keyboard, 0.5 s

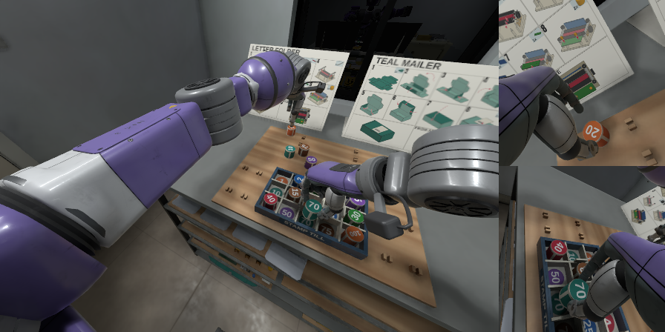R 139 311 196, 0 100 0, -47 0 88, 17, tips 15 24 124, 16 68 125, 7 45 63, -10 43 56. L 173 323 583, 0 100 -1, -40 0 -92, 29, tips 14 -16 124, 15 -77 125, 6 -44 74, -10 -40 66. Base. Camera 400, 0 70 71, 100 0 0

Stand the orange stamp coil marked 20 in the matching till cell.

R> a1 f7 x15 L> f8 w2 x1
